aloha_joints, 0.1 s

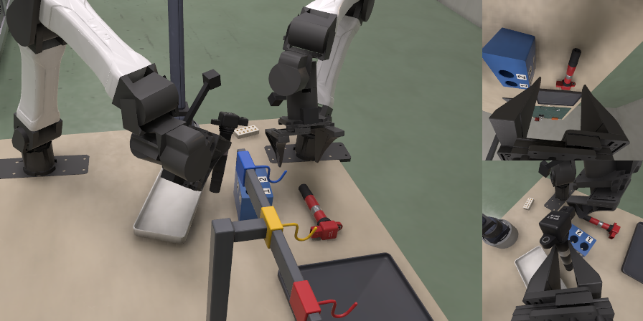R joints 40 18 96 60 39 87, 235 57 164, -45 64 -63, 73 67 15, 21. L joints 38 -33 134 62 108 35, 209 219 96, 41 6 -91, -2 100 6, 75. Camera 980 -92 685, -78 20 -59, 19 98 7
[0.659, -0.573, 2.333, 1.076, 1.877, 0.613, 1.00, 0.701, 0.319, 1.672, 1.046, 0.683, 1.511, 0.28]

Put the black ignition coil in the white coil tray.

[0.427, -0.509, 2.368, 0.982, 1.792, 0.438, 1.00, 0.709, 0.219, 1.789, 0.967, 0.799, 1.489, 0.15]
